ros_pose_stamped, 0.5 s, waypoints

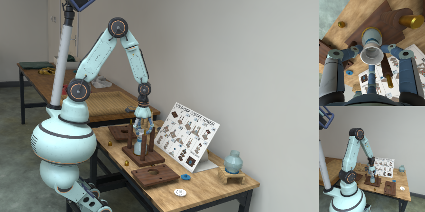R 290 -127 160, 1 -1 -100, 94 35 0, 48, tips 0 -32 146, 27 16 146, -28 16 146. Base. Camera -547 -1575 839, 52 80 -30, 85 -52 9
pose: {position: {x: 0.2896, y: -0.1269, z: 0.1596}, orientation: {x: 0.571, y: 0.821, z: -0.001, w: 0.005}}
gripper: {position: 0.0482}
thumb: {thumb_x: 0.0000, thumb_y: -0.0318, thumb_z: 0.1462}
index: {index_x: 0.0274, index_y: 0.0162, index_z: 0.1463}
middle: {middle_x: -0.0284, middle_y: 0.0162, middle_z: 0.1463}
base: {forward: 0.0000, left: 0.0000, turn_left: 0.000}

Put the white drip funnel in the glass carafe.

pose: {position: {x: 0.2894, y: -0.1270, z: 0.1324}, orientation: {x: 0.571, y: 0.821, z: -0.001, w: 0.005}}
gripper: {position: 0.0336}
thumb: {thumb_x: 0.0000, thumb_y: -0.0216, thumb_z: 0.1435}
index: {index_x: 0.0158, index_y: 0.0097, index_z: 0.1423}
middle: {middle_x: -0.0150, middle_y: 0.0086, middle_z: 0.1414}
base: {forward: -0.0001, left: -0.0001, turn_left: 0.000}
